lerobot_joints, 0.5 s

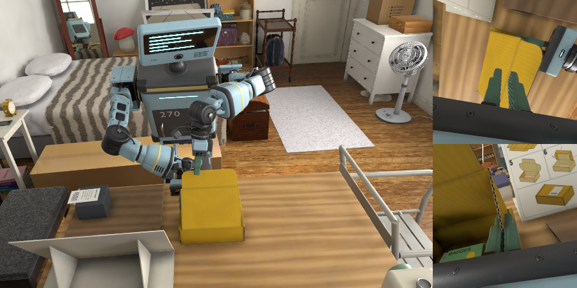R joints 106 5 -117 91 -5 -92 120, 618 3 902, 99 -7 -9, -7 -100 -4, 2. L joints 141 18 -109 77 110 -70 -35, 613 64 1056, 23 -15 -96, -97 -2 -23, 12. Torso joints 409. Base. Camera 1569 80 1767, -84 5 -54, 8 100 -3
{"right_j1.pos": 106.1, "right_j2.pos": 4.8, "right_j3.pos": -117.2, "right_j4.pos": 90.8, "right_j5.pos": -5.0, "right_j6.pos": -92.2, "right_j7.pos": 120.0, "right_grip.pos": 2, "left_j1.pos": 141.4, "left_j2.pos": 18.1, "left_j3.pos": -109.4, "left_j4.pos": 77.2, "left_j5.pos": 109.5, "left_j6.pos": -70.1, "left_j7.pos": -34.6, "left_grip.pos": 11, "t1.pos": 408.8, "forward.pos": 0.0, "left.pos": 0.0, "turn_left.pos": 0.0}

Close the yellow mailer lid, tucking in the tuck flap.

{"right_j1.pos": 106.2, "right_j2.pos": 4.8, "right_j3.pos": -117.2, "right_j4.pos": 90.8, "right_j5.pos": -4.9, "right_j6.pos": -92.2, "right_j7.pos": 120.0, "right_grip.pos": 0, "left_j1.pos": 140.0, "left_j2.pos": 17.3, "left_j3.pos": -110.4, "left_j4.pos": 76.2, "left_j5.pos": 110.6, "left_j6.pos": -69.9, "left_j7.pos": -35.3, "left_grip.pos": 55, "t1.pos": 408.3, "forward.pos": -0.1, "left.pos": 0.0, "turn_left.pos": 0.0}
